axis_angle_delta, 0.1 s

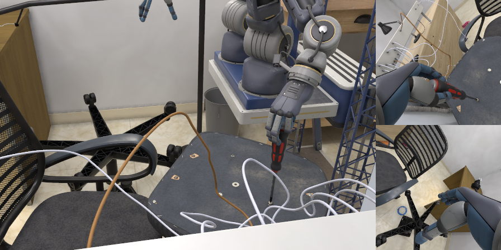R 521 8 951, 0 0 -100, 100 0 0, 81, tips 13 -10 103, 18 89 104, 3 90 105, -11 90 102. L 339 581 853, 3 3 -100, -75 -66 -4, 21, tips 12 -21 104, 20 -52 105, 5 -55 105, -8 -36 47. Camera 650 1224 1289, -16 -84 -51, -98 18 1

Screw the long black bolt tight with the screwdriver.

right position: 0.0 0.0 0.0; rotation: 0.47 -0.84 0.29 0.1
left position: -0.1 0.1 -0.1; rotation: 0.05 0.00 1.00 10.3; gripper: 0.6; thumb: 0.0 -2.1 -0.7; index: -0.2 0.4 -0.1; middle: -0.1 1.6 -0.7
